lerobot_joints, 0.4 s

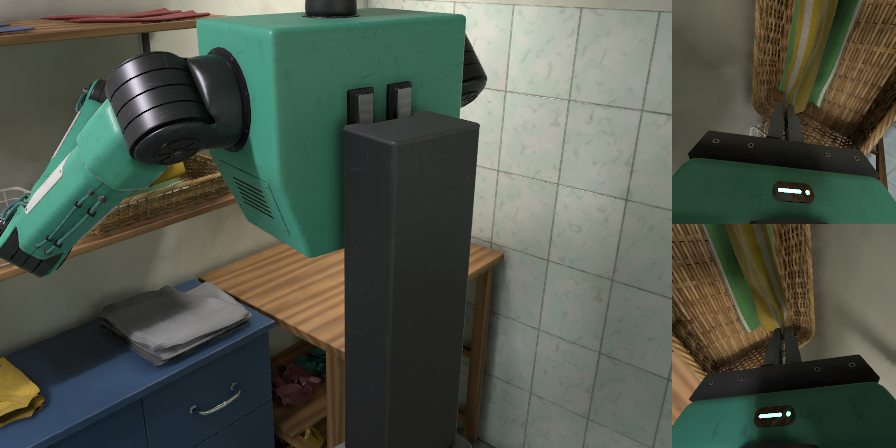R joints 51 8 -36 80 19 -82 -65, 794 -68 466, 61 11 -78, 77 14 62, 5. L joints 48 19 -40 93 16 -92 -43, 746 168 465, 61 10 -79, -77 -15 -62, 4. Torso joints 940. Base. Camera -698 550 894, 74 -55 -38, -59 -80 0
{"right_j1.pos": 50.5, "right_j2.pos": 7.6, "right_j3.pos": -36.0, "right_j4.pos": 79.7, "right_j5.pos": 18.9, "right_j6.pos": -82.0, "right_j7.pos": -65.3, "right_grip.pos": 4, "left_j1.pos": 47.7, "left_j2.pos": 19.3, "left_j3.pos": -39.9, "left_j4.pos": 93.0, "left_j5.pos": 16.3, "left_j6.pos": -91.8, "left_j7.pos": -42.8, "left_grip.pos": 3, "t1.pos": 939.8, "forward.pos": 0.0, "left.pos": 0.0, "turn_left.pos": 0.0}

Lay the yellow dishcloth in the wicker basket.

{"right_j1.pos": 50.2, "right_j2.pos": 7.6, "right_j3.pos": -35.9, "right_j4.pos": 79.1, "right_j5.pos": 19.9, "right_j6.pos": -83.0, "right_j7.pos": -65.6, "right_grip.pos": 2, "left_j1.pos": 47.7, "left_j2.pos": 18.6, "left_j3.pos": -40.0, "left_j4.pos": 91.6, "left_j5.pos": 17.5, "left_j6.pos": -93.0, "left_j7.pos": -43.1, "left_grip.pos": 2, "t1.pos": 939.8, "forward.pos": -0.1, "left.pos": -0.1, "turn_left.pos": 0.0}
